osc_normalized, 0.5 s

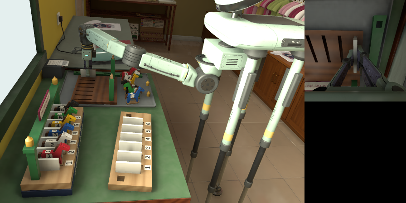R 786 -369 887, 0 0 -100, -9 -100 0, 6. Base. Camera 756 1028 1524, -23 -83 -50, -97 20 10

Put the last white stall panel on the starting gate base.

[0.037, 0.372, 0.317, 0.001, -0.005, -0.019, 1.00, 0.000, 0.000, 0.000]
